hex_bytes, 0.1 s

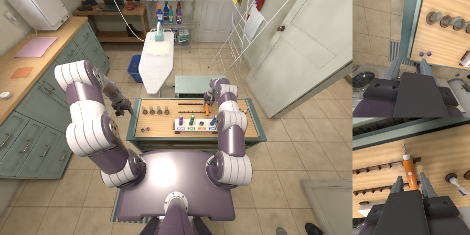R 261 798 581, -1 100 -5, 100 1 -1, 46. L -327 672 416, 0 100 0, 100 0 0, 52. Base. Head 0 60. Camera 861, 0 87 49, 100 0 0

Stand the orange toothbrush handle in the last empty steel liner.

80480186780080080082D80080080080080080072E800800800800800
